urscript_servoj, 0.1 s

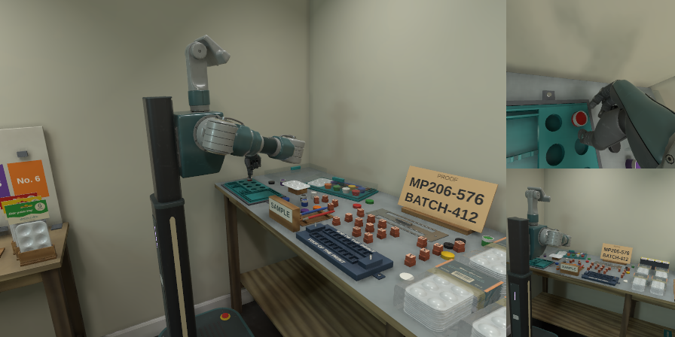R joints 73 -11 -91 89 46 -66 50, 392 330 50, 0 -1 -100, 57 82 -1, 26, tips 14 20 125, 15 77 125, 6 44 74, -10 42 63, -22 40 58. Torso joints 641. Base. Camera -270 -1091 488, 42 87 -25, 90 -44 -4
servoj([1.2785, -0.1882, -1.5965, 1.5481, 0.8039, -1.1575, 0.8722])
rq_move(186)
set_thumb([0.014, 0.020, 0.125])
set_index([0.015, 0.077, 0.125])
set_middle([0.006, 0.044, 0.074])
set_ring([-0.010, 0.042, 0.063])
set_little([-0.022, 0.040, 0.058])
set_torso([0.641])
set_base([0.000, 0.000, 0.0000])

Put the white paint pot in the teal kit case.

servoj([1.3172, -0.0847, -1.5540, 1.6795, 0.8035, -1.2566, 0.9736])
rq_move(189)
set_thumb([0.015, 0.020, 0.125])
set_index([0.015, 0.074, 0.125])
set_ring([-0.010, 0.042, 0.065])
set_little([-0.021, 0.039, 0.059])
set_base([0.000, 0.000, -0.0001])
